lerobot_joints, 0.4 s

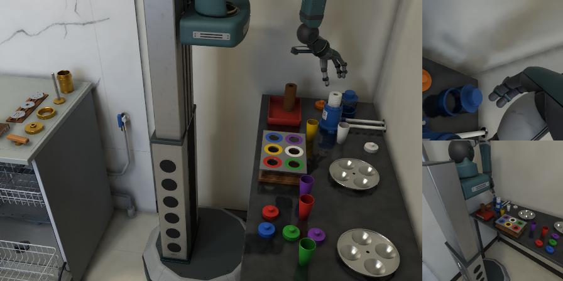R joints -25 59 124 -48 -32, 481 195 1040, 31 -20 -93, 64 77 5, 71, tips 15 4 124, 22 90 126, 4 90 125. Torso joints 964. Camera 242 -1271 1766, -13 80 -58, 99 16 0
{"j1.pos": -25.5, "j2.pos": 59.0, "j3.pos": 124.2, "j4.pos": -47.6, "j5.pos": -31.6, "grip.pos": 74, "thumb_x.pos": 15.3, "thumb_y.pos": 3.8, "thumb_z.pos": 124.4, "index_x.pos": 21.6, "index_y.pos": 89.6, "index_z.pos": 125.7, "middle_x.pos": 3.9, "middle_y.pos": 90.2, "middle_z.pos": 125.3, "t1.pos": 963.9}

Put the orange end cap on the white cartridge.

{"j1.pos": -33.1, "j2.pos": 64.0, "j3.pos": 112.5, "j4.pos": -34.3, "j5.pos": -3.2, "grip.pos": 74, "thumb_x.pos": 15.3, "thumb_y.pos": 3.6, "thumb_z.pos": 124.4, "index_x.pos": 21.5, "index_y.pos": 89.9, "index_z.pos": 125.7, "middle_x.pos": 3.9, "middle_y.pos": 90.4, "middle_z.pos": 125.3, "t1.pos": 963.9}
